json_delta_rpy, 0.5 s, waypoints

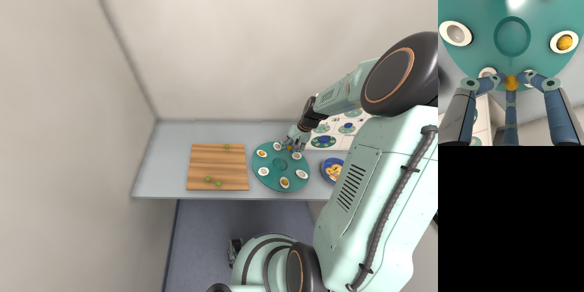R 462 -143 43, 1 1 -100, 87 50 1, 22, tips 0 -18 146, 17 9 146, -17 10 146. Base. Head 0 54. Camera 42 210 642, 58 0 -81, 0 -100 0

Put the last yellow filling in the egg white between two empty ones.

{"arm": {"position": {"x": -9.9, "y": -61.7, "z": -20.9}, "rotation": {"roll": -0.4, "pitch": 0.0, "yaw": -2.4}, "grip": 0.05, "thumb": {"thumb_x": 0.0, "thumb_y": 3.7, "thumb_z": -1.6}, "index": {"index_x": -5.2, "index_y": -3.1, "index_z": -2.0}, "middle": {"middle_x": 5.4, "middle_y": -3.1, "middle_z": -2.4}}, "base": {"forward": 0.1, "left": 0.0, "turn_left": 0.0}, "head": {"pan": -0.1, "tilt": 0.0}}
